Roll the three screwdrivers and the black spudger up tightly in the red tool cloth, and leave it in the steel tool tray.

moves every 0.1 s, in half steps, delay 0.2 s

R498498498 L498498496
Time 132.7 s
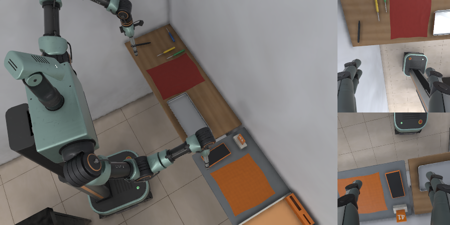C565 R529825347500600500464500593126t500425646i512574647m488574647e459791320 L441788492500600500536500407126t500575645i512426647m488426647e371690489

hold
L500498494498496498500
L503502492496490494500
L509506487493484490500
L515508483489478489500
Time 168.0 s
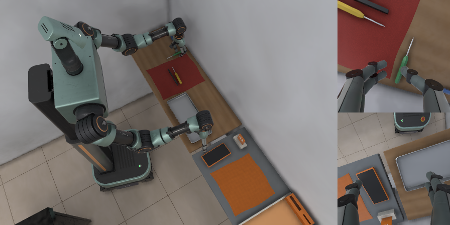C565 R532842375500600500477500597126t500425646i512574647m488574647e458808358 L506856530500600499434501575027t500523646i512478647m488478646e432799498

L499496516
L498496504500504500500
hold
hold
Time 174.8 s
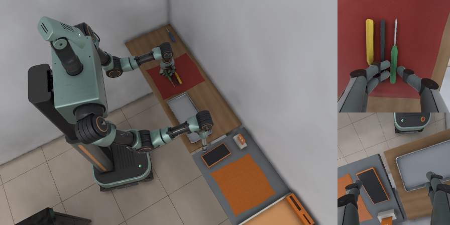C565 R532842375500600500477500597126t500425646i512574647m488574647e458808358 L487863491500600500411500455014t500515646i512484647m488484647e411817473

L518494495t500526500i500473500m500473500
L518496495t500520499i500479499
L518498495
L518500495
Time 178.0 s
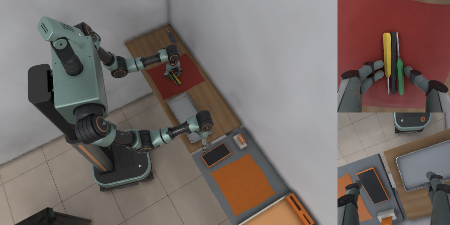C565 R532842375500600500477500597126t500425646i512574647m488574647e458808358 L496866489500600500411500455042t500530646i512471647m488472647e418814471

L498496498500500498500
L498492498m500496500
L498490500
L498482500
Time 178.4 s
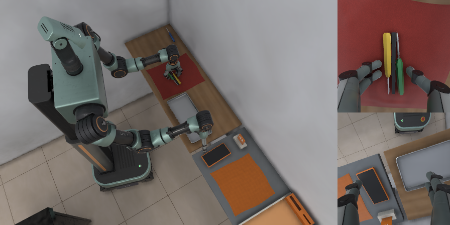C565 R532842375500600500477500597126t500425646i512574647m488574647e458808358 L496866489500600500411500455051t500535646i512467647m488467646e418814471

L498472502t500495500i500505500m500504500
L497460512t500488500i500512500m500512500
L496454530502500498500t500488500
L495468569502502496500t500497499i500503499m500502500
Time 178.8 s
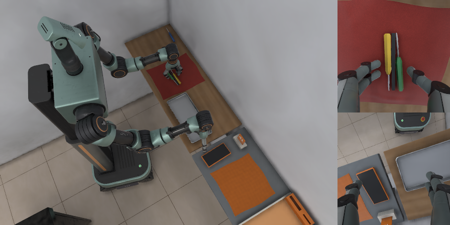C565 R532842375500600500477500597126t500425646i512574647m488574647e458808358 L496862489501600500411500455052t500535646i512466647m488466646e418814471

L495486601502502496500t500494498i500505498m500505499
L495494619504502496500t500498500i500502500m500501500
L495496619504502494500t500494499i500505499m500504499
L493496617502502494500t500493498i500506499m500505499
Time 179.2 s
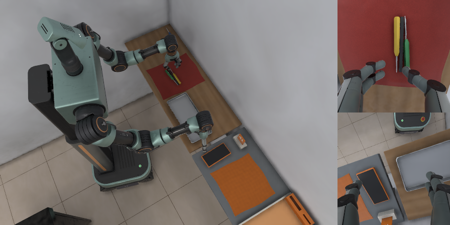C565 R532842375500600500477500597126t500425646i512574647m488574647e458808358 L495856503503600501410503456034t500526645i512475646m488474646e417812483

L495496619503502492500t500501501i500500501m500502501
R498498498 L495496619503502492500m500500501
L493496619504502494500
L495494617504502494500i500499500
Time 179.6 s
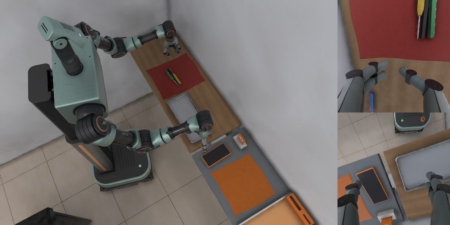C565 R532841375500600500477500597126t500425646i512574647m488574647e458808358 L495856529507600503410508458022t500519644i512481646m488479646e415806501

L495496615504502494500
L494496605504500494500
L494496587504500494500
L496494558504502496500
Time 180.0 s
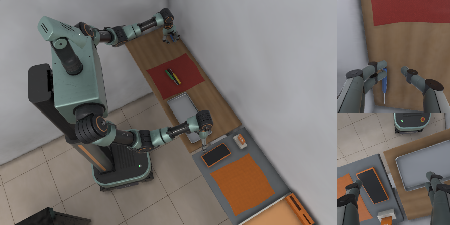C565 R532841375500600500477500597126t500425646i512574647m488574647e458808358 L494855554512599505410512459028t500523646i512478647m488478647e417797513

L496494532
L497496514
hold
hold
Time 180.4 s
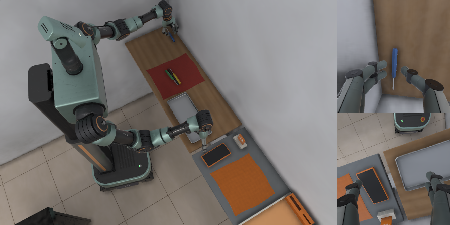C565 R532841375500600500477500597126t500425646i512574647m488574647e458808358 L493855569514599506410515460028t500523646i512478647m488478647e421790518

hold
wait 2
L500496496
hold
L500496496
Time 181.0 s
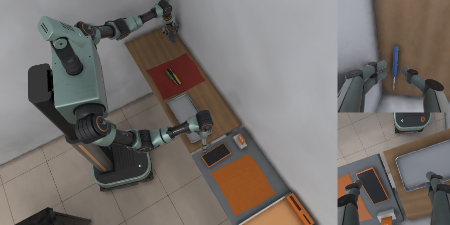C565 R532841375500600500477500597126t500425646i512574647m488574647e458808358 L493855569514599506410516460028t500523646i512478647m488478647e421790518

hold
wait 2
L496508500502498498500t500497499i500502500m500502500
L496522504502498496500t500494498i500504499m500504499
L496534504502498496500t500497499i500502499m500502499
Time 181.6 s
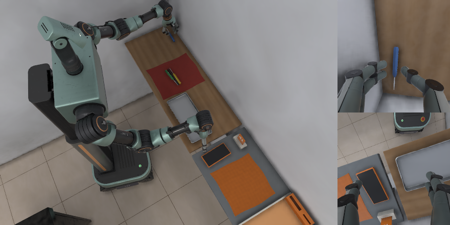C565 R532841375500600500477500597126t500425646i512574647m488574647e458808358 L494855569514599507410516460028t500523646i512478647m488478647e421790517

L498540504t500495499i500504499m500504499
L498536502t500500501i500501500m500501500
L498526500t500497499i500503499m500503499
L498512496t500503501i500498501m500499501
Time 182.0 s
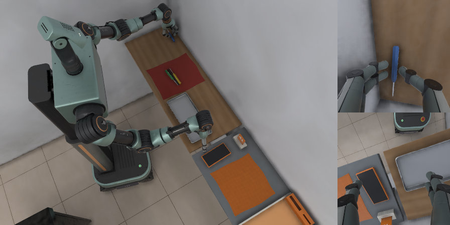C565 R532841375500600500477500597126t500425646i512574647m488574647e458808358 L493864571516598507411518459019t500518644i512482646m488482646e422790517

hold
Li500498501m500498501
Lt500499501i500503500m500503500
Lt500498501i500505500m500505500
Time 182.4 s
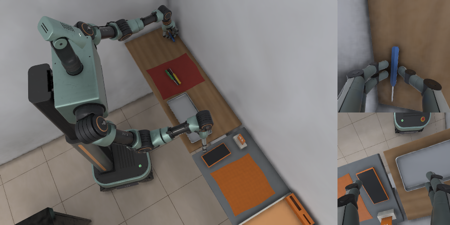C565 R532841375500600500477500597126t500425646i512574647m488574647e458808358 L493866571517598508411518459020t500517644i512481646m488481646e424790516

Lt500497501
L498500498t500497501i500504500m500505500
Lt500496500i500505500m500505500
Lt500498500m500502500
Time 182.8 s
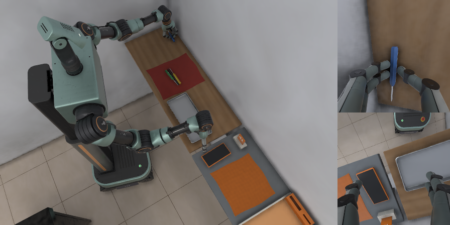C565 R532841375500600500477500597126t500425646i512574647m488574647e458808358 L493866570516598508411518459013t500515645i512485646m488485647e424790516

Lt500499500i500501500
Lt500496498i500503498m500504498
Lt500494498
Li500504498m500505498
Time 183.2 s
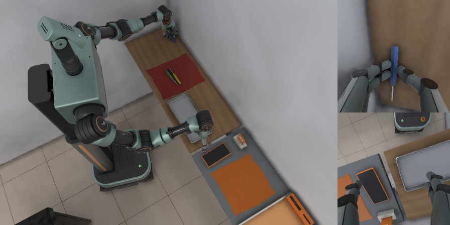C565 R532841375500600500477500597126t500425646i512574647m488574647e458808358 L493866571516598508411518459011t500514646i512487647m488487647e424790516

Li500504499
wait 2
L498486498
L498472496
L499450488
L498440470
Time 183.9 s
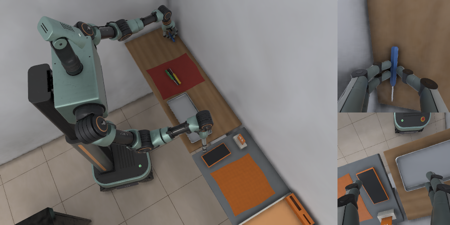C565 R532841375500600500477500597126t500425646i512574647m488574647e458808358 L493865570516598508411518459009t500513645i512487646m488487646e424790516

L501454432498500502500
L504480393496498506500
L507494373496498506500
L508496369496498506500
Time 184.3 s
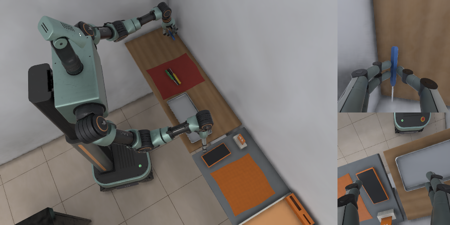C565 R532841375500600500477500597126t500425646i512574647m488574647e458808358 L494856564516598508411518459009t500513645i512487646m488487646e417794516

L506498369495498508500
L506496371495500508500
L505496373497500508500
L506496371496498506500
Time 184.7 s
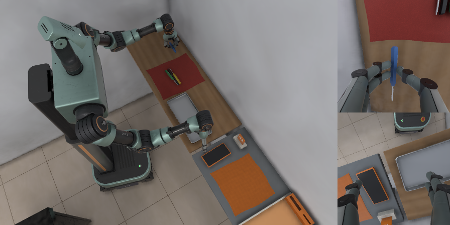C565 R532841375500600500477500597126t500425646i512574647m488574647e458808358 L495855536511599505410512457009t500513645i512487646m488487646e414804505

L507498373494498506500
L507498373494498506500
L505500377497498508500
L504504391497500508500
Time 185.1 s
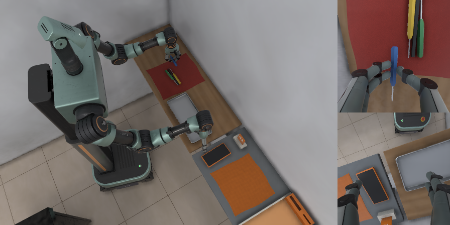C565 R532841375500600500477500597126t500425646i512574647m488574647e458808358 L497855509506600503410506456009t500513645i512487646m488487646e417811488

L502516422
L500530452498500502500
L499534480
L500528494
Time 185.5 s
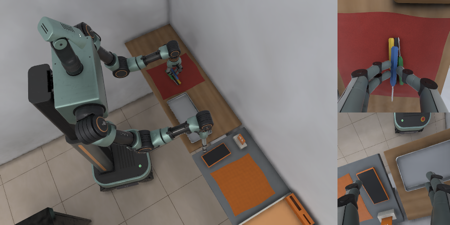C565 R532842375500600500477500597126t500425646i512574647m488574647e458808358 L498856487501600500410501455009t500513645i512487646m488487646e421813469

L498516500
L498504500
hold
hold
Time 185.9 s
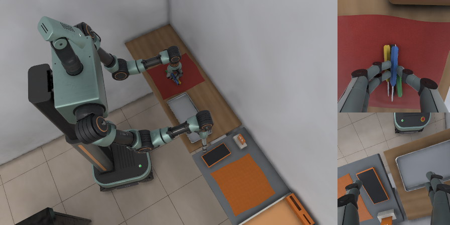C565 R532841375500600500477500597126t500425646i512574647m488574647e458808358 L498863484500600500411500455009t500513645i512487646m488487646e420814467

hold
hold
L498498504
hold
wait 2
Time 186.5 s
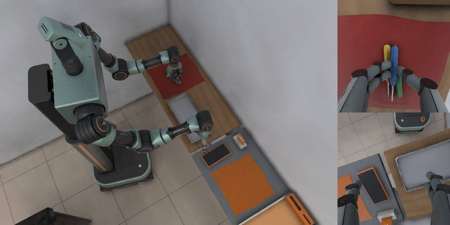C565 R532842375500600500477500597126t500425646i512574647m488574647e458808358 L498863484501600500411501455009t500513645i512487646m488487646e420814467

L500500500500492500500
L500500500500488502500t500496498i500503499m500503499
L500496500500490500500t500499500i500501500m500501500
L498494500500496500500t500501500i500499500m500499500
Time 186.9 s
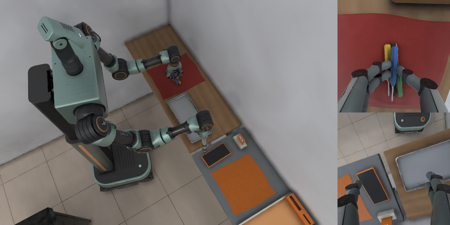C565 R532841375500600500477500597126t500425646i512574647m488574647e458808358 L498863485501600500412500453009t500513645i512487646m488487646e420814467

L498494500t500502500i500498500m500498500
L498492502t500500499i500499500m500500499
L491490513500502500500t500507500i500493500m500494500
L486492525500504500500t500515500i500486500m500485500
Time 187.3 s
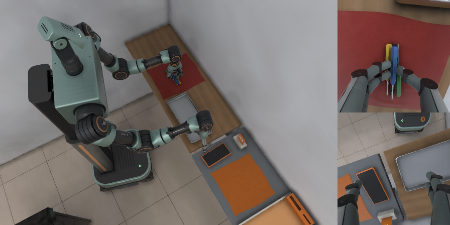C565 R532842375500600500477500597126t500425646i512574647m488574647e458808358 L498862485500600500414500450011t500514645i512486647m488486647e421813467

L482496529500504500500t500522500i500478500m500477500
L480498532t500520500i500480500m500480500
L480500530
L482502529
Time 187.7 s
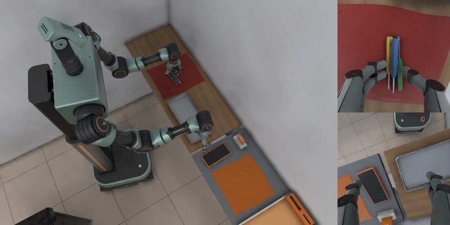C565 R532842375500600500477500597126t500425646i512574647m488574647e458808358 L496861489500600500413500451037t500528646i512474647m488474647e419814471

L484504525t500502500
L488506521
L493512511
L496518502
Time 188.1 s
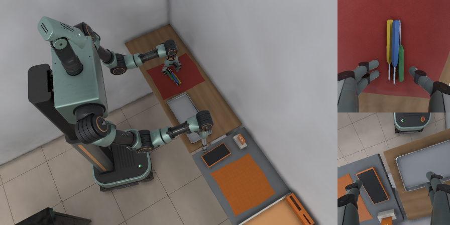C565 R532841375500600500477500597126t500425646i512574647m488574647e458808358 L493862495500600500412500452062t500540645i512461647m488462646e416814476

L498516498
L498512498
hold
hold
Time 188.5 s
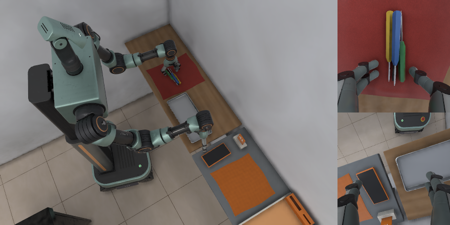C565 R532841375500600500477500597126t500425646i512574647m488574647e458808358 L492865497500600500413500452062t500540645i512461647m488462646e415814478

hold
Lt500492500i500508500m500505500
Lt500490500i500510500
Lt500495500i500505500m500505500
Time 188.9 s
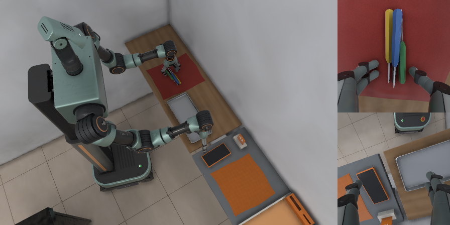C565 R532841375500600500477500597126t500425646i512574647m488574647e458808358 L492866497500600500413500452062t500540645i512461647m488462646e415815477

Lt500495500i500505500m500505500
Lm500505500
Lm500505500
Lt500496499i500503499m500502499
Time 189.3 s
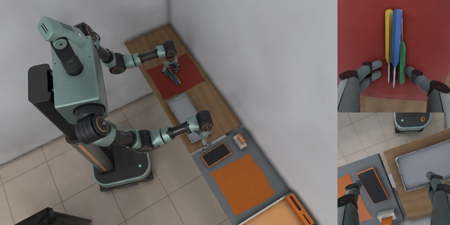C565 R532841375500600500477500597126t500425646i512574647m488574647e458808358 L492866497500600500413500452048t500532646i512468647m488467646e415815477

Lt500499500i500501500m500502500
hold
hold
hold
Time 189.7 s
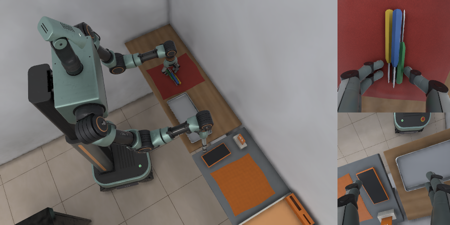C565 R532841375500600500477500597126t500425646i512574647m488574647e458808358 L492866497500600500413500452040t500529645i512472646m488471646e415815477

R500500502500510500500t500508500i500492500m500492500 L500496500t500506500i500494500m500494500
R502504506500522500500t500512500i500488500m500488500 L500494500
R503506510502530502500t500511500i500489500m500489500 L498492500
R505506510502534502500t500509499i500490499m500490499 L498490500
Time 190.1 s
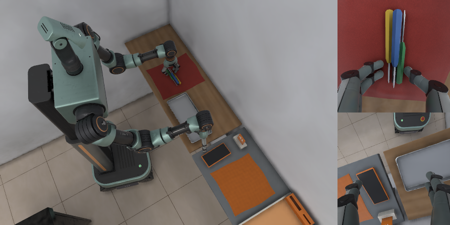C565 R532842375500600500480500598126t500427646i512572647m488572647e458807358 L492866497500600500413500452042t500530646i512471647m488471646e415815477

R505506510502536502500t500507500i500489500m500489500 L498484500
R505508510500536502500t500506500i500489500m500489500 L500474498t500496500i500504500m500504500
R505508510500538502500t500506500i500488500m500488500 L504456496t500495500i500505500m500505500
R505506510502538500500t500507500i500489500m500489500 L513446489500504498500t500495500i500505500
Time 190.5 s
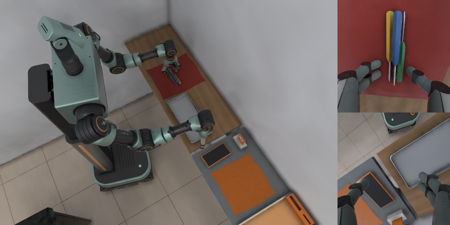C565 R533843377498600501504499600099t500440646i512557647m488557647e459807359 L492864497500600500413500452052t500535645i512466647m488466646e415814478

R505508510502538500500t500507500i500489500m500489500 L540456473496512498500t500495500i500505500m500505500
R505508510502536502500t500508500i500488500m500488500 L565476455494520498500t500495500i500505500m500505500
R507508510502536502500t500508500i500488500m500488500 L578488446494524498500t500499500i500501500m500501500
R507508510502536502500t500509500i500488500m500488500 L580492442494526496500t500495499i500504499m500503499
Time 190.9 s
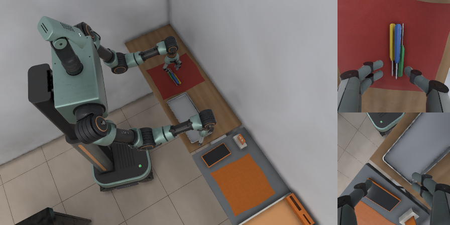C565 R535845380498600502532499595078t500448646i512543647m488543647e460806360 L496855494501600499411500455042t500530646i512471647m488471646e420813476

R503508510502536502500t500509500i500489500m500489500 L576494438494524496500t500498500i500501500m500501500
R503506512500538502500t500509500i500495500m500495500 L571498433494522496500t500495499i500504500m500504500
R503506512500538502500t500512500i500495500m500495500 L565502425500514498500t500501500i500501500m500501500
R505506512502538500500t500512500 L556506422508504499500
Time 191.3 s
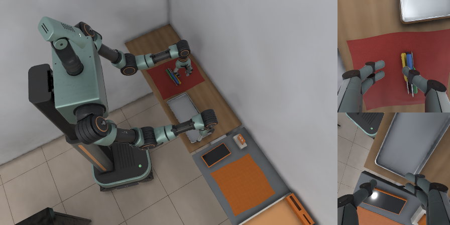C565 R536848382497600504556498583055t500458646i512530647m488530647e462805361 L513854482501600494404500472034t500525645i512475646m488474646e435806469

R503508512502536500500t500503499i500496499m500496499 L546506424510500501500i500499500m500499500
R503506514502536502500t500510497i500491497m500491497 L539506431508500501500
R503504516502536502500t500504499i500498499m500498499 L524504450506500500500
R503506518500536502500t500511498i500494499m500494499 L512502471
